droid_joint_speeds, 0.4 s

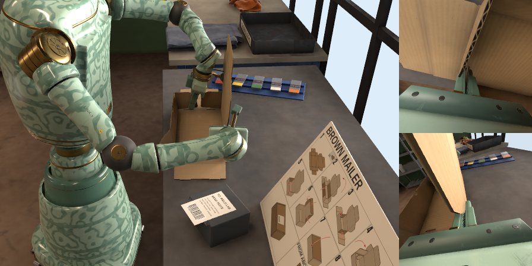R joints 50 26 -32 68 135 -95 -52, 559 -105 76, -5 93 -36, 100 5 -2, 3. L joints 87 30 -96 97 124 -104 104, 428 125 25, -28 3 -96, 6 -100 -5, 4. Torso joints 279. Base. Camera 555 -1218 794, -6 83 -55, 100 7 0

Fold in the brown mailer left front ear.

[0.00, 0.00, 0.00, -0.01, 0.00, 0.00, 0.00, 1.00, -0.15, 0.20, 0.20, 0.01, 0.02, 0.16, -0.38, 1.00, 0.000, 0.000, 0.000, 0.000]
